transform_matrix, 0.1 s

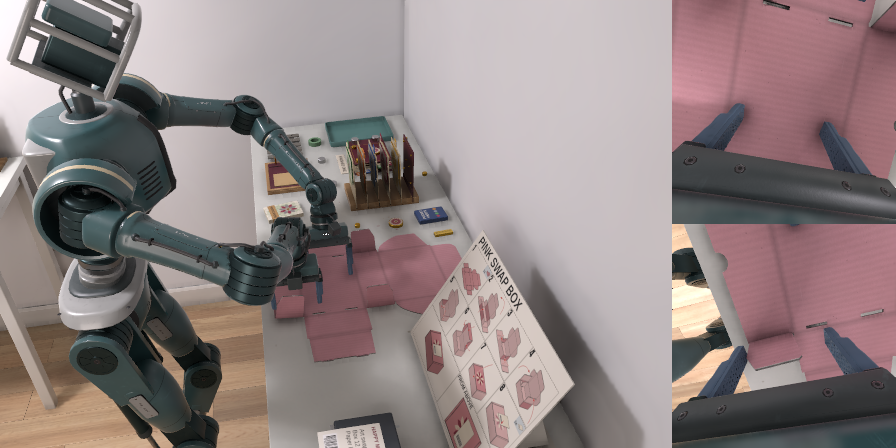R 389 -65 55, 0 9 -100, 100 2 0, 95. L 480 71 18, 0 -35 -94, -100 0 0, 95. Base. Camera 393 -1199 1027, 7 82 -56, 99 -12 -6
right matrix: -0.016 1.000 -0.002 0.389 0.996 0.016 0.089 -0.065 0.089 -0.001 -0.996 0.055; gripper: 0.095
left matrix: -0.002 -1.000 0.001 0.480 -0.937 0.001 -0.350 0.071 0.350 -0.002 -0.937 0.018; gripper: 0.095
base: 0.000 0.000 0.000

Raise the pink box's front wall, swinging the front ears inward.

right matrix: -0.008 1.000 0.013 0.409 0.996 0.007 0.089 -0.065 0.089 0.013 -0.996 0.071; gripper: 0.090
left matrix: -0.002 -1.000 -0.001 0.477 -0.937 0.002 -0.348 0.070 0.348 0.000 -0.937 0.005
